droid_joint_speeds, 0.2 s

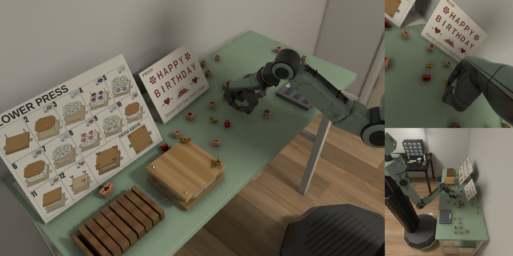R joints -37 3 121 -14 -88 19, 491 269 27, 2 1 -100, 97 24 2, 1, tips 22 40 128, 24 68 131, 8 53 79, -14 50 71. Torso joints 581. Base. Camera -182 921 823, 60 -41 -69, -57 -82 -1

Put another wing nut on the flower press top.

[0.00, 0.03, 0.04, 0.00, -0.07, -0.02, 1.00, 0.000, 0.000, 0.000, 0.000, 0.000, 0.000, 0.000, 0.005, -0.006, 0.000, 0.004, -0.007, 0.000, 0.000, 0.000, 0.00]
